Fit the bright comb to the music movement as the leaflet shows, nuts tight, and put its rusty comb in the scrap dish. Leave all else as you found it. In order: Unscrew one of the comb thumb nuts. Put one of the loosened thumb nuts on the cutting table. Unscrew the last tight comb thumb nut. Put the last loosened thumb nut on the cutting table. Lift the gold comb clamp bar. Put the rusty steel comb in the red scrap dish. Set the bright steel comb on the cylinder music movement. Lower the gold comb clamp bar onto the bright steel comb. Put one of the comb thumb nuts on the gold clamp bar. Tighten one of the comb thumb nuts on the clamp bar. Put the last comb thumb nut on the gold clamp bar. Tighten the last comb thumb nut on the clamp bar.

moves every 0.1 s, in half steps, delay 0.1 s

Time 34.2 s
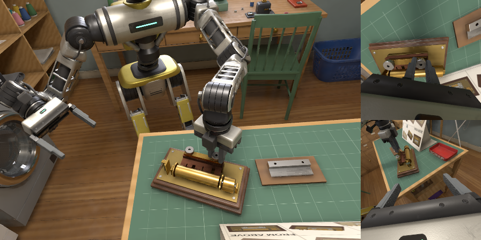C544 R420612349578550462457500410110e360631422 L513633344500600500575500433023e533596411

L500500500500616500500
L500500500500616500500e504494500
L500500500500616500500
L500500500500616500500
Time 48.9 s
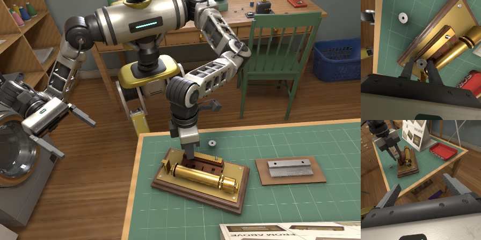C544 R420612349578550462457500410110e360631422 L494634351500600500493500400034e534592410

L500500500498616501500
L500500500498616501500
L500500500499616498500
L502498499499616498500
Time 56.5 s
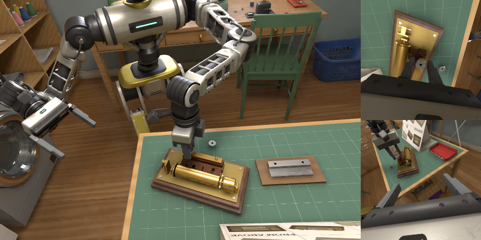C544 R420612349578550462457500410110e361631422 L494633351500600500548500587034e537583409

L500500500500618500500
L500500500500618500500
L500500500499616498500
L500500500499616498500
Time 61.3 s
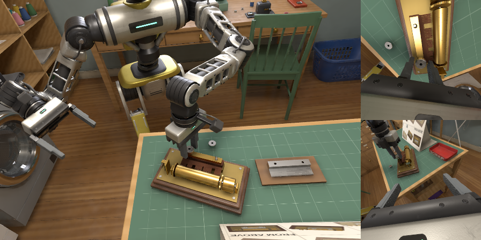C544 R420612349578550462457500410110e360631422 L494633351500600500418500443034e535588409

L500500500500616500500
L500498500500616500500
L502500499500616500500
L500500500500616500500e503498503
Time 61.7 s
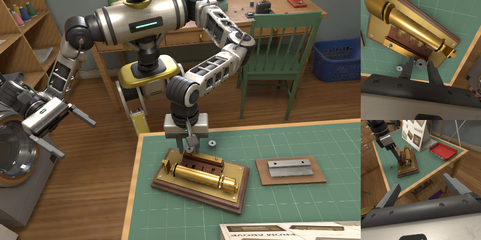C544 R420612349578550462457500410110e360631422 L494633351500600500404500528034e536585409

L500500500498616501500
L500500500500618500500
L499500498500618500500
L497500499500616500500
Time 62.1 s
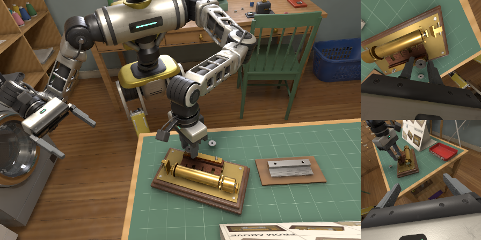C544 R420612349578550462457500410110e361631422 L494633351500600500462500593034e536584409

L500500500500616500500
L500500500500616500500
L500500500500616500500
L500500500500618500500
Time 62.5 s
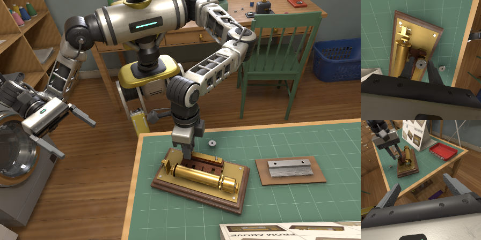C544 R420612349578550462457500410110e361631422 L494633351500600500548500588034e536582409

L500500500500618500500
L500500500500616500500
L500500500498616501500
L500500500498616501500
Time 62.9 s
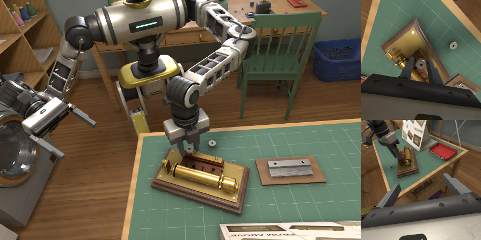C544 R420612349578550462457500410110e361631422 L494633351500600500599500517034e537581409

L501500502499608498500
L500500500499568498500
L500500500500524500500
hold
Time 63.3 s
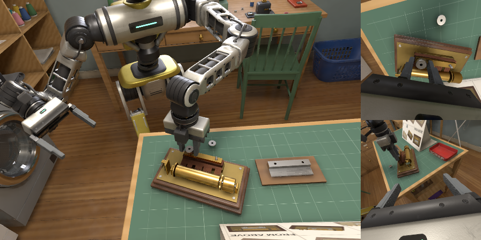C544 R420612349578550462457500410110e361631422 L494633351500600499590500456034e537580409

hold
L500500500500450500479
L500500500500400500500e497510499
L500500500500384500500
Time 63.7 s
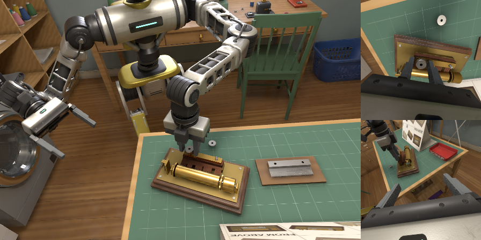C544 R420612349578550462457500410110e361631422 L494633351500600499595500469032e537580409

L500500500501384502500
L500500500501384502500
L500500500501382502500
L500500500500382500500
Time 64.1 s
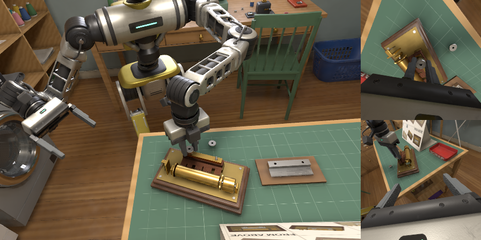C544 R420612349578550462457500410110e360631422 L494633351500600500584500554024e537582409

L500500500500382500500
L500500500501384502500
L500500500501384502500e498512501
L500500500500382500500
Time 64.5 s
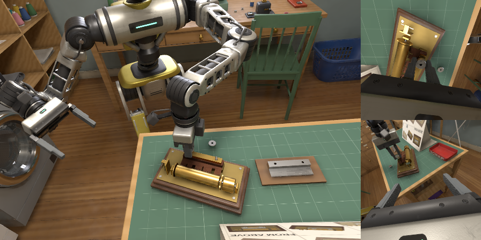C544 R420612349578550462457500410110e360631422 L494633351500600500510500599024e537583409

L500500500500382500500
L500500500500384500500
L500500500500384500500
L500500500501384502500
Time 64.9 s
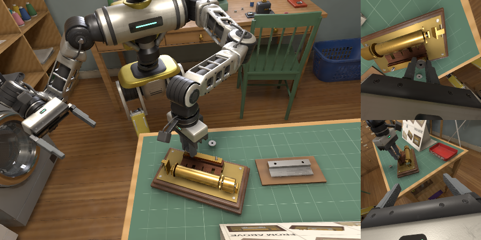C544 R420612349578550462457500410110e361631422 L494633351500600499421500562024e536585409

L500500500501384502500
L500500500500382500500e496514502
L500500500500382500500
L498500501501384502500
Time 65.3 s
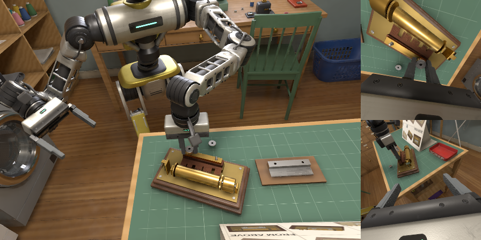C544 R420612349578550462457500410110e360631422 L494633351500600499403500477024e535588409

L498500501501384502500
L498500501501382502500
L498500501500382500500
L500500500500384500500e492518501
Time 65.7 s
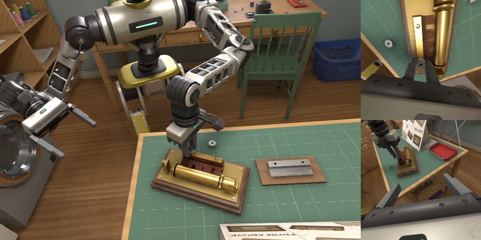C544 R420612349578550462457500410110e360631422 L494633351500600500457500410024e535590409

L498500501501384502500
L498500501501382502500
L498500501500392500500
L500500500500434500500
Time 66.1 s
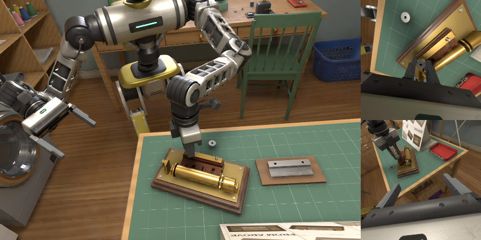C544 R420612349578550462457500410110e361631422 L494633351500600500543500410024e533593410

L500500500501476502500
hold
L500500500500500500500
L500500500500508500510
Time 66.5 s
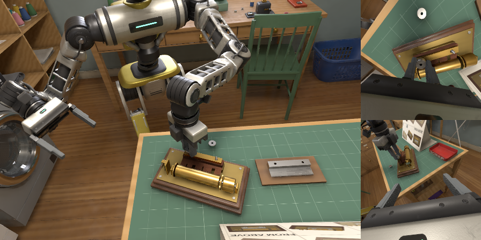C544 R420612349578550462457500410110e361631422 L494633351500600500560500420024e533594410

L500500500500550500500
L500500500500594500500
L500500500500614500500
L500500500500616500500
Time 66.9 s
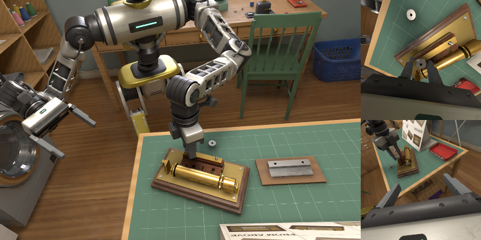C544 R420612349578550462457500410110e361631422 L494633351500600500515500401034e534591410

L500500500500616500500
L500500500500616500500
L500500500500618500500
L500500500498618501500
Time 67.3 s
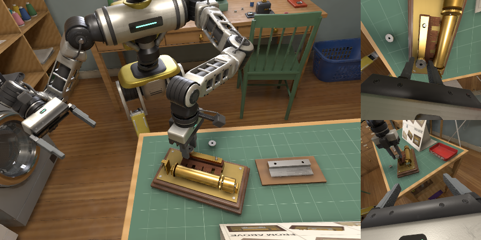C544 R420612349578550462457500410110e361631422 L494633351500600500433500426034e535588409

L500500500498616501500
L500498500499616498500e500498500
L500498500499616498500
L500502500500616500500
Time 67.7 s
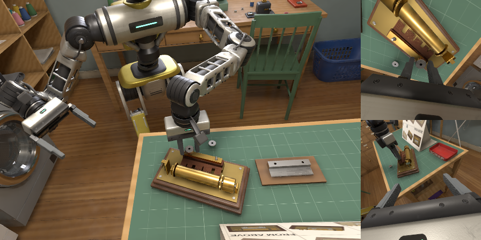C544 R420612349578550462457500410110e361631422 L494633351500600500400500495034e536587409

L502500499500618500500
L500500500500618500500
L500500500500616500500
L500500500500616500500
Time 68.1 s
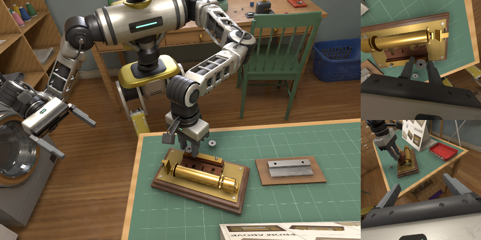C544 R420612349578550462457500410110e361631422 L494633351500600500434500575034e536585409

L500500500500616500500
L500500500500616500500
L500500500500618500500
L500500500500618500500
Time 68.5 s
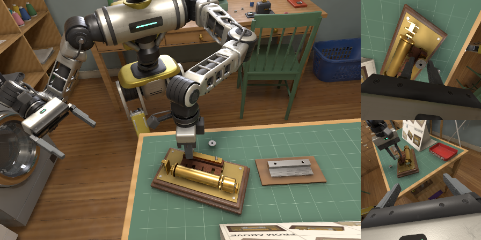C544 R420612349578550462457500410110e361631422 L494633351500600500528500596034e537582409

L500500500500616500500
L500500500500616500500
L500500500500616500500
L500498500500616500500
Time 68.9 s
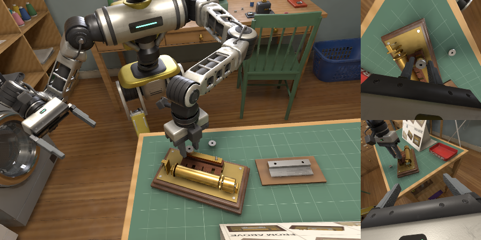C544 R420612349578550462457500410110e361631422 L494633351500600500592500538034e537581409

L500500500500618500500
L500500500500610500500
L500500500500566500500
L500500500498522501500
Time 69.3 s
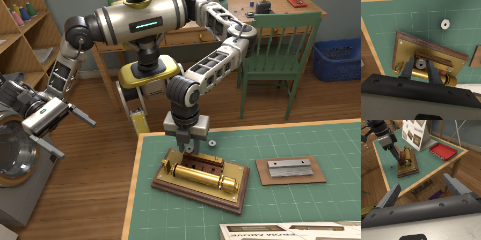C544 R420612349578550462457500410110e361631422 L494633351500600500593500464034e537580409

hold
hold
L500500500502454499480
L500500500502408499500e496512500
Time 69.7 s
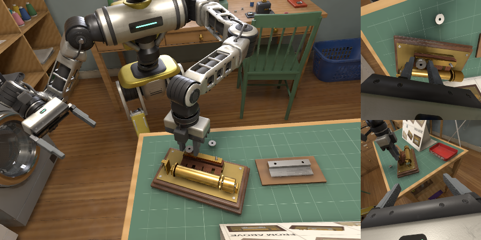C544 R420612349578550462457500410110e361631422 L494633351499600500591500459031e537580409

L500500500500392500500
L500500500500392500500
L500500500500392500500
L500500500500390500500
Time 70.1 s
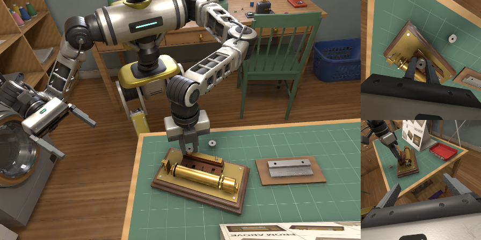C544 R420612349578550462457500410110e361631422 L494633351500600500592500538023e537582409

L500500500500390500500
L500500500500392500500
L500500500500392500500
L500500500500392500500
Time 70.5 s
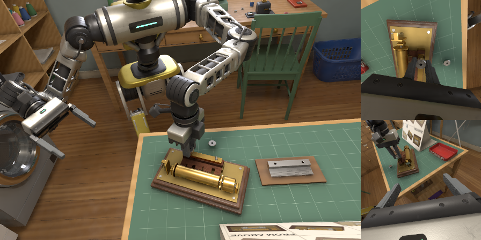C544 R420612349578550462457500410110e360631422 L494633351500600500534500594023e536583409

L500500500501392502500
L500500500501392502500
L500500500500392500500
L500500500500390500500
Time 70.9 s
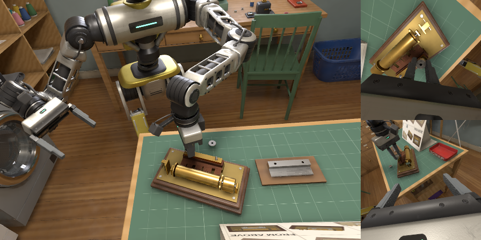C544 R420612349578550462457500410110e360631422 L494633351500600500453500588023e536584409

L500500500500390500500e496516502
L500500500500392500500
L500500500500392500500
L500500500500392500500
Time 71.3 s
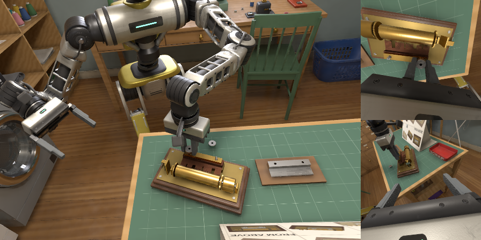C544 R420612349578550462457500410110e361631422 L494633351500600500403500525023e536587409

L500500500500392500500
L498500501500400500500
L500496500500438500500
L500490500500478500500
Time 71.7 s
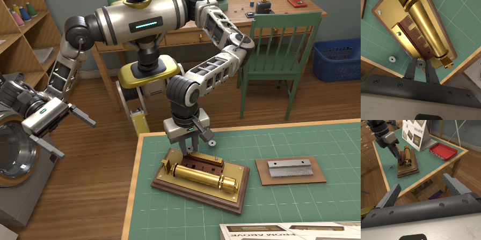C544 R420612349578550462457500410110e361631422 L494633351500600500410500456023e535588409

hold
hold
hold
L500494500
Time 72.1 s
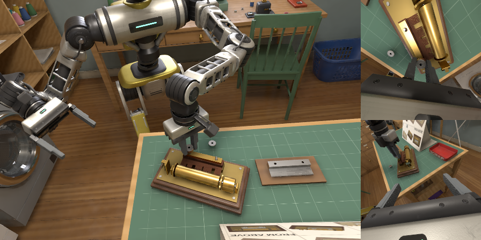C544 R420612349578550462457500410110e361631422 L494632351500600500415500448023e535587409

L503486501
L510476504500498500500
L521474508500494500500
L542482517500490500500
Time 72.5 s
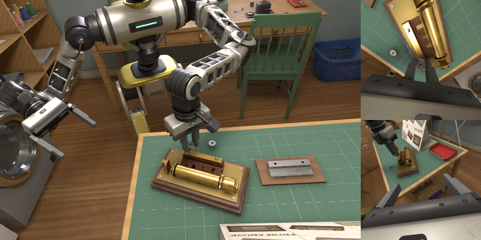C544 R420612349578550462457500410110e361631422 L496628351500600500415500447023e536586409

L563494525500486500500e557498526
L579506532501484502500e570498538
L584518534501482502500e571502544
L581532533500482500500e561516546
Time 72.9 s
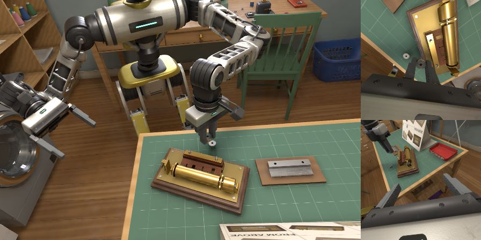C544 R420612349578550462457500410110e361631422 L513628358499600499423499436023e552586418

L574544532502482499500
L563556525502482499500
L552568521500482500500
L537572515500486500500
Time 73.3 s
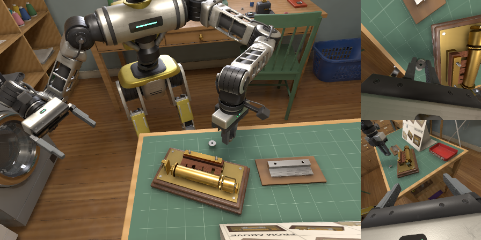C544 R420612349578550462457500410110e361631422 L526638363500600500431500427023e560590425

L523568508500492500500
L510552504500496500500
L503536501
L500522500
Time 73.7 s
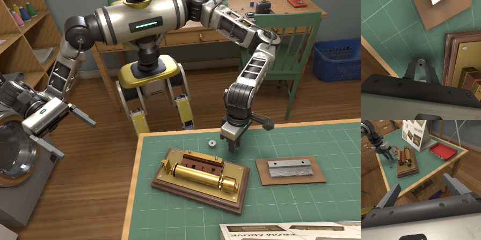C544 R420612349578550462457500410110e361631422 L530652365500600500436500423023e562596430

L500510500
L500504500
hold
hold
L500500500
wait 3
L500500500500500500519
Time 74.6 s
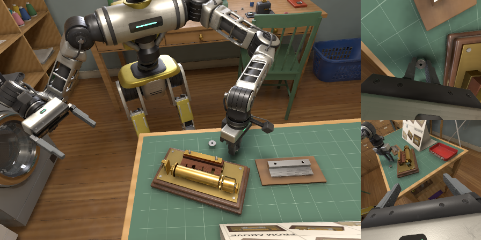C544 R420612349578550462457500410110e361631422 L530654365500600500436500423023e562597430

hold
hold
hold
L500498500
L500492500
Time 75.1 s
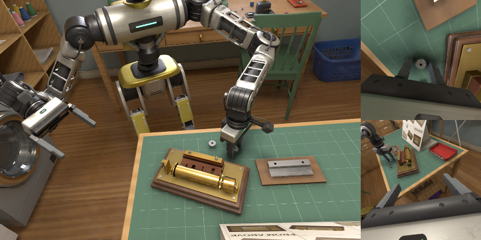C544 R420612349578550462457500410110e361631422 L530654365500600500436500423042e562597430

L500480500
L497462499499498498500
L491444495497494493500
L483428490495490487500
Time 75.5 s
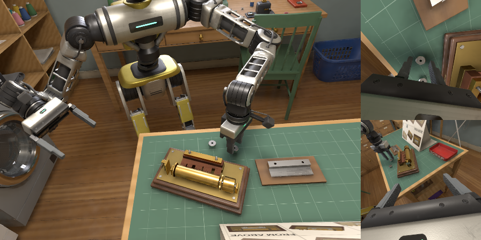C544 R420612349578550462457500410110e361631422 L530647365501600499437500423042e562596430

L472422486493488483500
L458424479491486480500
L443432472490482476500e454444448
L430446469486482473500e438436441
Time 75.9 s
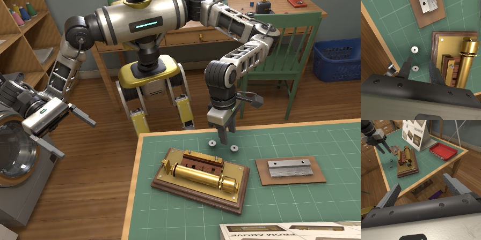C544 R420612349578550462457500410110e361631422 L522631361515599494445503417042e558588423

L424460465485482474500e423438441
L419474463485480474500e409444445
L426484464484482477500e404460454
L442496470485486480500e420480469
